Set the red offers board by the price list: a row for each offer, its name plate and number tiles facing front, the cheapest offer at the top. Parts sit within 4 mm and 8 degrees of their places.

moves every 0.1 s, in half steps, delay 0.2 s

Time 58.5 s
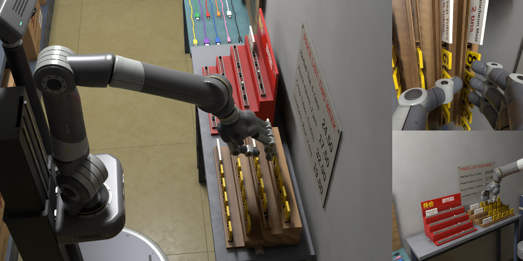C547 R538825519545589505589455508012t500496671i530530678m500531678r470530678e411738519

R504520404
R503524415
R502530429498502501500
R503536456
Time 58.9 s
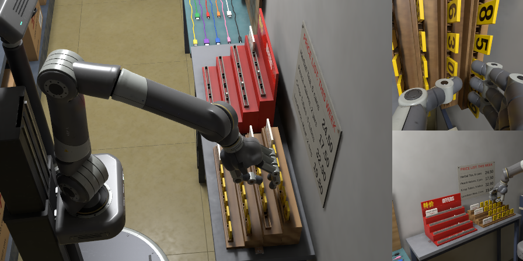C547 R539829501544590505589456509012t500496672i530530678m500531678r470530678e416738515

R500538482
R499532496500500500500
R500524500
R500516500
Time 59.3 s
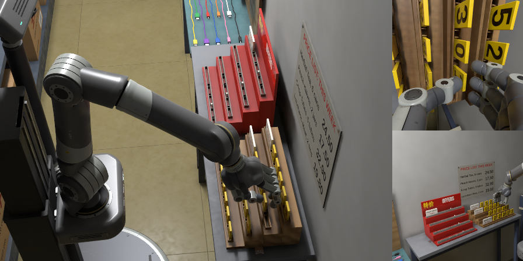C547 R539837495543590505590457508012t500496672i530530678m500531678r470530678e420739512

R500508500
hold
hold
hold
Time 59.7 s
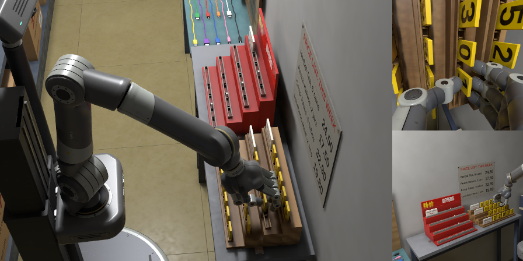C547 R539839495543590504590457508012t500496672i530530678m500531678r470530678e421739511

Rt500510494m500496500
Rm500497501
Rm500497501
Rm500497501
Rt500504498m500497501
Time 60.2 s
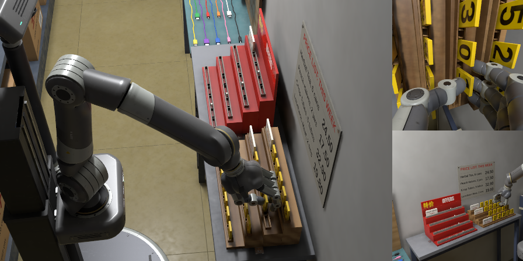C547 R539839495543590504590457508001t500504667i530530678m500529679r470530678e421739512

Rt500504498
Rt500505498m500496500
Rm500495500
Rt500502500
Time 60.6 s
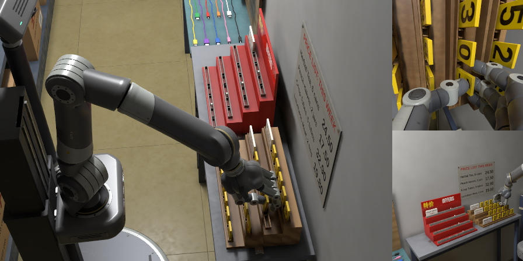C547 R539839495543590504590457508000t500506665i530530678m500528681r470530678e421739512

Rt500499500
hold
hold
R498488501
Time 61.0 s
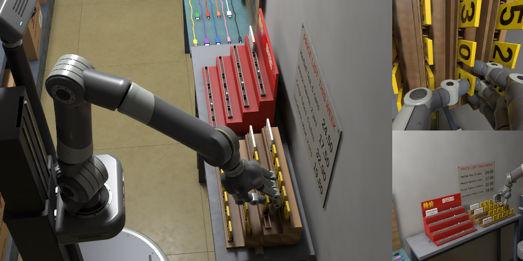C547 R539839495543590504590457508000t500506665i530530678m500528681r470530678e421739512

R500474500
R500456500
R500444503
R500428518
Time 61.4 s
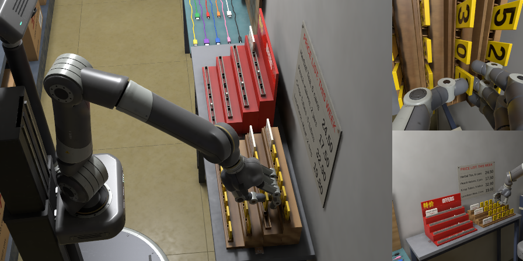C547 R539834495543590504590457508000t500505668i530530678m500527681r470530678e419739513

R500418538500500500500
R498430564499500498500e474498529
R497450582500500497500
R499468594
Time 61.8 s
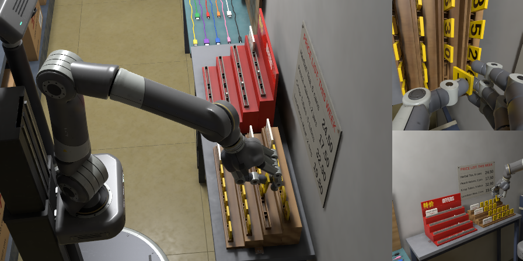C547 R539817503544590504589456508000t500505666i530530678m500527681r470530678e413738517

R498478599
R497486601
R495490602500498497500
R497490601
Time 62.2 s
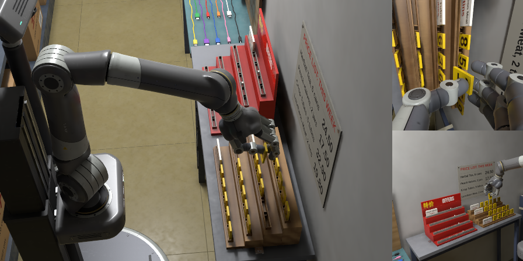C547 R538812525544590504589455508000t500505666i530530678m500527681r470530678e409738521

R497490601500500497500
R497492601
R497494601502500499500
R498492602502498496500
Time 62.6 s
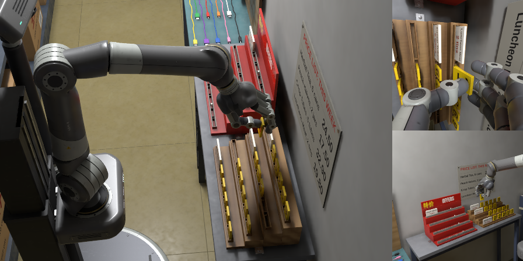C547 R537810547546589504588454508000t500505666i530530678m500527681r470530678e410738521

R498492602
R495490602
R497492601502500499500
R497492601500500497500
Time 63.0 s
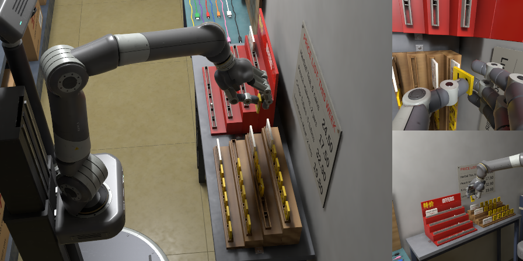C547 R536808573547588505588452508000t500505666i530530678m500527681r470530678e418738519

R498492602500500497500e581514488
R498492602e586520497
R498492599502500496500e581522514
R497494603
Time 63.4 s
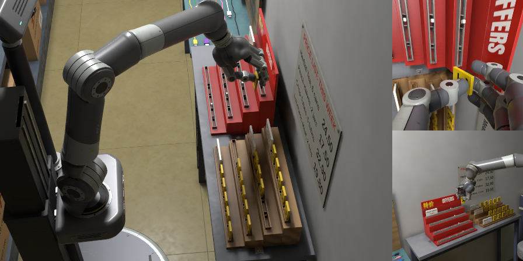C547 R536806593548587504587451508000t500505666i530530678m500527681r470530678e435741517

R498494602500498497500
R500500601500498497500
R500504598
R502512588
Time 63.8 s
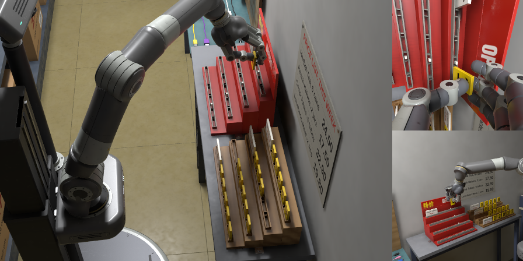C547 R535805616550587505586450508000t500505666i530530678m500527681r470530678e451748527

R508522573502500496500
R511528548
R509530524
R508524506
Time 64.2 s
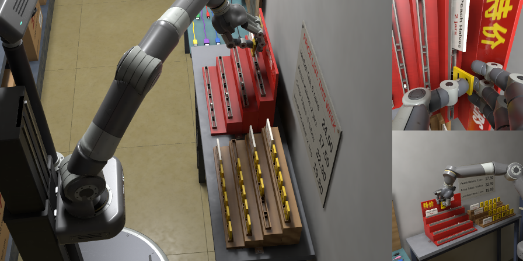C547 R537810632551586505586449508000t500505666i530530678m500527681r470530678e459755540

R506514501
hold
R502502499
R502500499
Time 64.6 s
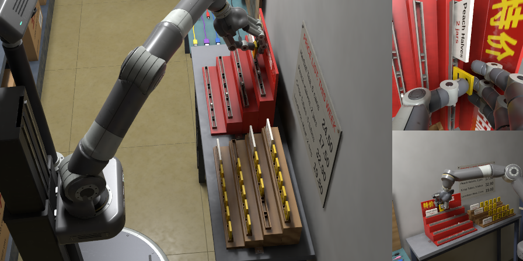C547 R538813633551586505585448508000t500505666i530530678m500527681r470530678e460756540

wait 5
R502498499
hold
R502500499
Ri500502500
R502502499499500496500i500503500r500502500
R500504500501500486500r500503500e491492489
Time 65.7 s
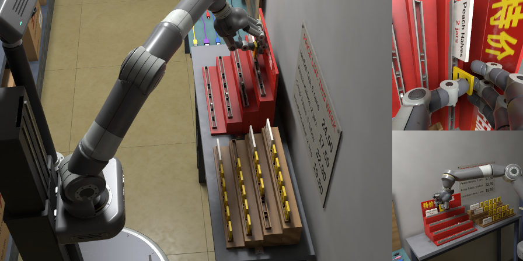C547 R538813633552585505585448508000t500505666i530529678m500527681r470530678e460756540

R498504501503500485500i500504501r500504501
Rr500502501
Rt500500501i500499500r500499500
hold
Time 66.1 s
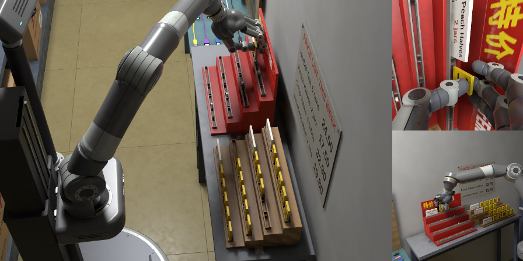C547 R538814633559581506580441507000t500505666i530533679m500527681r470533679e459754538

hold
R499508498
R499518498
R500520497
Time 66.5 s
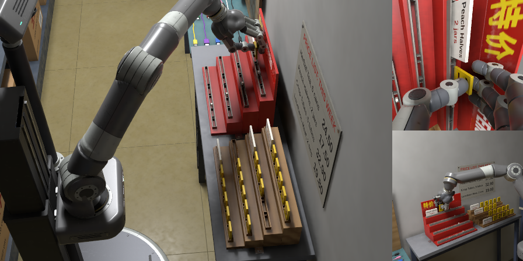C547 R538814633558581506581441507000t500505667i530531678m500527681r470531678e459754538

R499518498
R500512500
hold
hold
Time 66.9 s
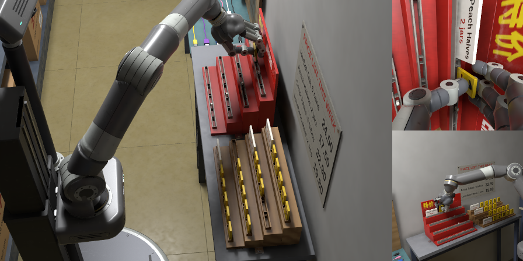C547 R538818633559581506581441507000t500505667i530531678m500527681r470531678e459755538

hold
Rt500491506m500503500
R500500500502500499500t500488507m500505500
Rt500488506
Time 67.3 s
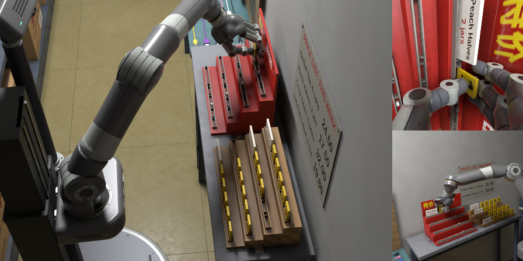C547 R538818633558581506581441507003t500502669i530531678m500528681r470531678e459755538

Rm500502499
Rt500498500m500502499
Rt500502499m500502499
Rm500502499
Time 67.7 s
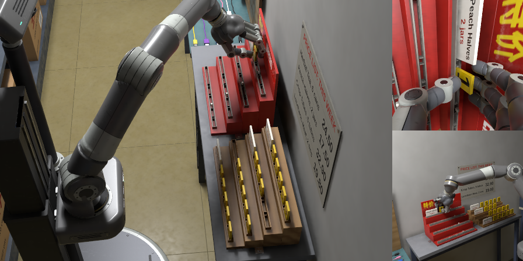C547 R538818633559581507580441507015t500494673i530531678m500532680r470531678e459754538

Rt500502499
Rm500500499
Rt500501499m500499499
hold
Rm500499499
Rm500499499
Re516506495
Re530514489
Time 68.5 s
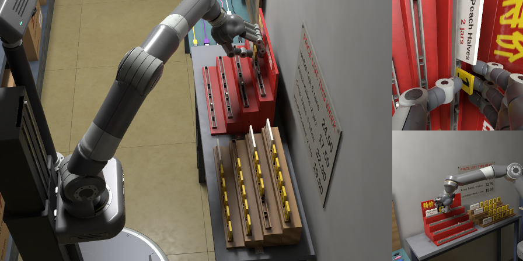C547 R538818633559581507580441507012t500496672i530531678m500531678r470531678e459754538

Re534518488
Re534520488
Re535522489
Re535524489
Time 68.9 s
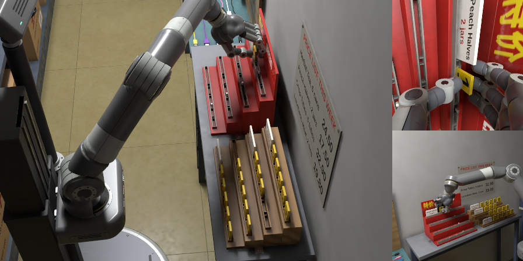C547 R538818633559581507580441507011t500496672i530531678m500530678r470531678e466758535

Re534524491
Re533526493
Re535528495
Re535528495
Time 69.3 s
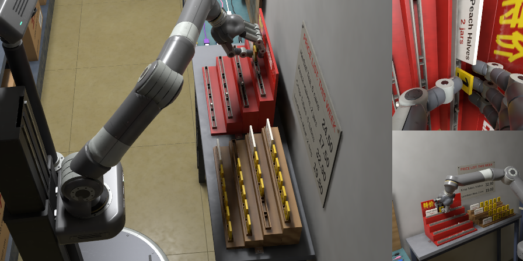C547 R538818633559581507580441507011t500496672i530531678m500530678r470531678e473763532

Re533530496
Re532532498
Re528532500
R502488499
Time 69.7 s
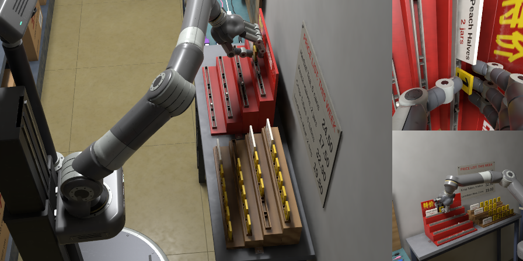C547 R538818633559581507580441507011t500496672i530531678m500530678r470531678e481770531

R499472498e498498504
R487462487
R476464471
R476478442498500501500
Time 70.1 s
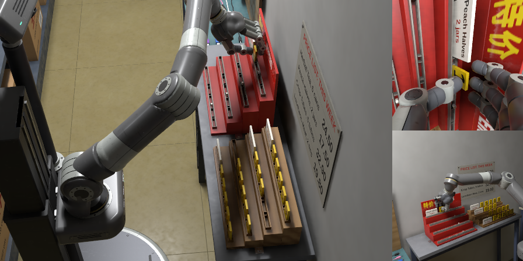C547 R537813632559581507580441507011t500496672i530531678m500530678r470531678e482771530

R480496416500500503500e493482418
R486510403499502506500e499492403
R486514400e497496404
R486518403498500504500e491500404
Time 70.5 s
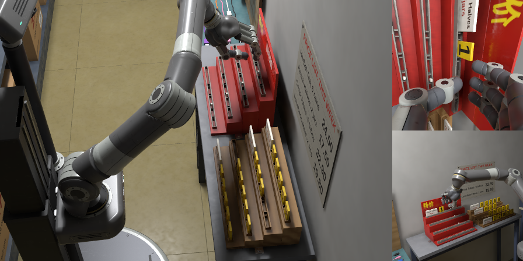C547 R532811613557582507581442507011t500496672i530531678m500530678r470531678e480767513

R488522399498500504500e488506406
R489522401498502507500e487512408
R487522402e484514410
R487522402498500504500e480518408
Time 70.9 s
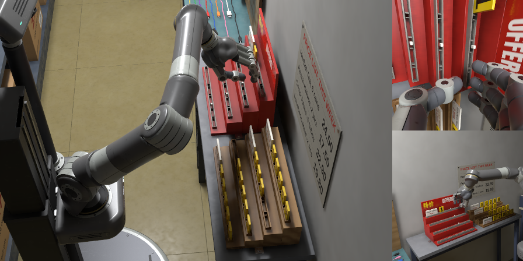C547 R529815593556583507582444507011t500496672i530531678m500530678r470531678e477768492

R487522402498500504500e476522411
R487522402498500507500e472526415
R487522402e467528416
R487522402499502506500e463530417
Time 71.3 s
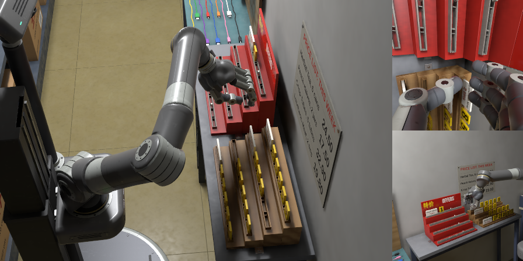C547 R526821569553584506584446508011t500496672i530531678m500530678r470531678e472773471

R489522401499502506500e457532419
R490522402497500505500e452534423
R489522404497500505500e448536426
R487522405e442538429
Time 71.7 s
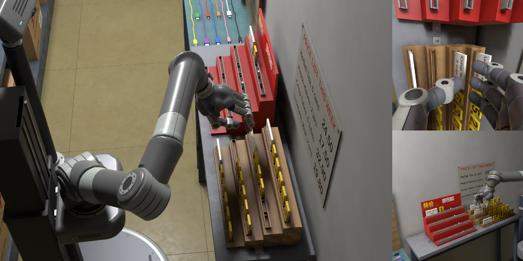C547 R524825550551586506585448508011t500496672i530531678m500530678r470531678e463781452

R487520402498502504500e437540432
R487522402499502506500
R487522405499500506500
R487520402498500504500
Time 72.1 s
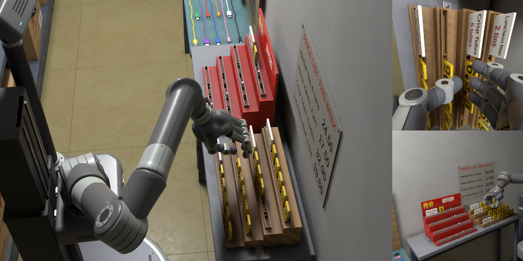C547 R521830528549587506587451508011t500496672i530531678m500530678r470531678e449791436

R487520402498502504500e425540455
R487522405498502504500e428540463
R487522405498500504500e432546467
R487524405498500504500e433548472
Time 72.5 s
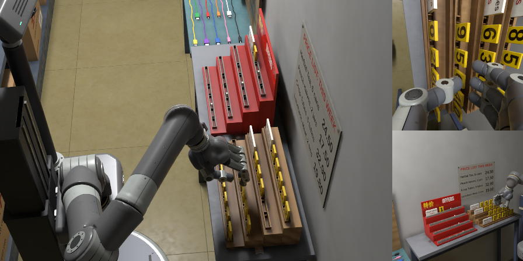C547 R518834506547588505588453508011t500496672i530531678m500530678r470531678e431801425

R490528405498500504500e431542479
R490532415497502505500e439532485
R490534428
R493536454
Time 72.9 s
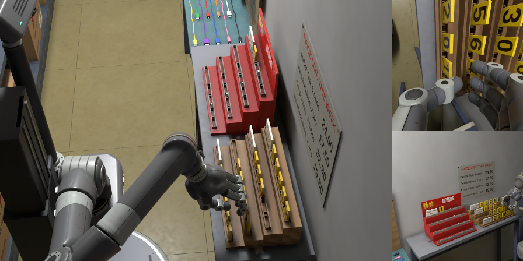C547 R515841484544590505589456508011t500496672i530531678m500530678r470531678e416811420

R496538480498500501500
R499536496
R500526500
R500516500
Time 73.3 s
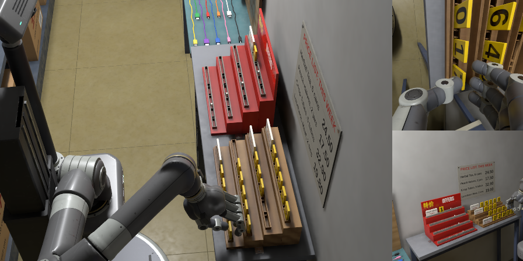C547 R514850479543590504590457509011t500496672i530531678m500530678r470531678e410816418

R500510500
hold
hold
hold
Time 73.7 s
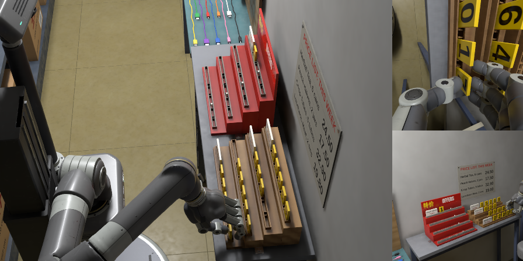C547 R514851479543590504590457509011t500496672i530531678m500530678r470531678e410817418

hold
hold
hold
R498500501
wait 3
Rt500510494m500497501
hold
Rm500497501
Rm500497501
Rt500503498m500497501
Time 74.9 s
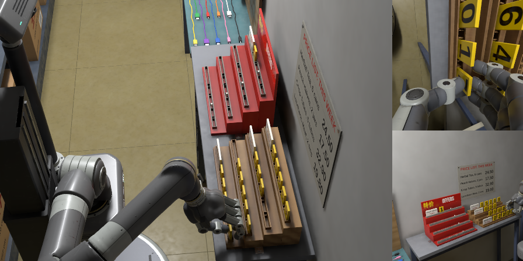C547 R514851479543590504590457508002t500503667i530531678m500529679r470531678e410817418

Rt500503498
Rt500503498m500496500
Rm500495500
hold
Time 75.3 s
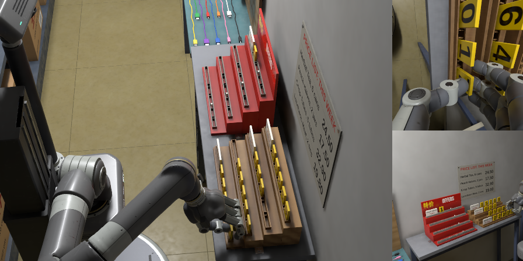C547 R514851479543590504590457508000t500505666i530531678m500528681r470531678e410817418

Rt500501500
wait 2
R500488500
R500474500e507492502
R501458502
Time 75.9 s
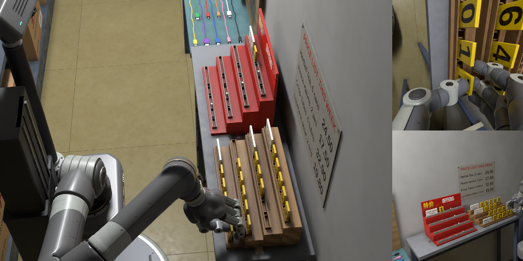C547 R514850479543590504590457508000t500506666i530531678m500527681r470531678e410816418

R501444504
R505432525
R508432551502500499500
R511448574e559458516
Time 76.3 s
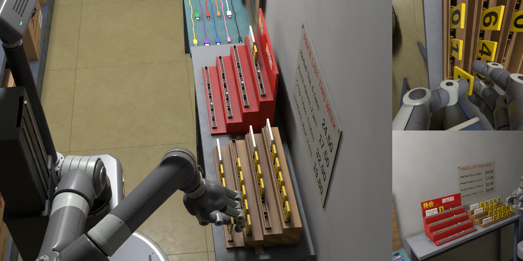C547 R515838482543590504590457508000t500505666i530531678m500527681r470531678e413809420

R514466587500500497500e572464519
R515476594e576464523
R515480594500500497500e576462531
R515480594e575460535
